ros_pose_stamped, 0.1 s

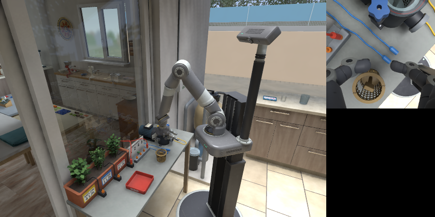R 341 -306 137, -8 -35 -94, -99 11 4, 35, tips 0 -30 158, 30 124 157, 0 28 160, -30 124 157. Base. Camera 695 963 1018, -25 -88 -41, -96 28 -1
pose: {position: {x: 0.3411, y: -0.3062, z: 0.1368}, orientation: {x: 0.661, y: -0.729, z: 0.103, w: 0.148}}
gripper: {position: 0.0350}
thumb: {thumb_x: 0.0000, thumb_y: -0.0301, thumb_z: 0.1578}
index: {index_x: 0.0303, index_y: 0.1241, index_z: 0.1574}
middle: {middle_x: 0.0000, middle_y: 0.0282, middle_z: 0.1600}
ring: {ring_x: -0.0303, ring_y: 0.1243, ring_z: 0.1570}
base: {forward: 0.0000, left: 0.0000, turn_left: 0.000}

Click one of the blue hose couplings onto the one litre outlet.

pose: {position: {x: 0.3080, y: -0.3128, z: 0.1064}, orientation: {x: 0.645, y: -0.750, z: 0.084, w: 0.123}}
gripper: {position: 0.0437}
thumb: {thumb_x: 0.0000, thumb_y: -0.0351, thumb_z: 0.1577}
index: {index_x: 0.0303, index_y: 0.1239, index_z: 0.1576}
middle: {middle_x: 0.0000, middle_y: 0.0332, middle_z: 0.1600}
ring: {ring_x: -0.0303, ring_y: 0.1235, ring_z: 0.1572}
base: {forward: -0.0001, left: 0.0000, turn_left: 0.000}
